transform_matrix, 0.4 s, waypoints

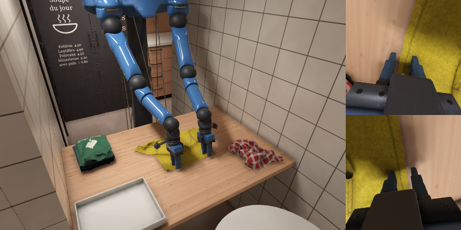R 670 -115 21, 25 0 -97, 97 -1 25, 32. L 671 81 21, 27 0 -96, -96 -9 -27, 32. Base. Camera 1389 -536 829, -75 41 -52, 48 88 1
right matrix: 0.007 0.968 0.251 0.670 1.000 -0.007 -0.001 -0.115 0.001 0.251 -0.968 0.021; gripper: 0.032
left matrix: 0.084 -0.959 0.271 0.671 -0.996 -0.089 -0.003 0.081 0.027 -0.270 -0.962 0.021; gripper: 0.032
base: 0.000 0.000 0.000

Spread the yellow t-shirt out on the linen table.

right matrix: -0.002 0.966 0.258 0.661 1.000 0.001 0.004 -0.115 0.003 0.258 -0.966 0.043
left matrix: 0.085 -0.961 0.264 0.662 -0.996 -0.089 -0.006 0.081 0.029 -0.262 -0.965 0.043
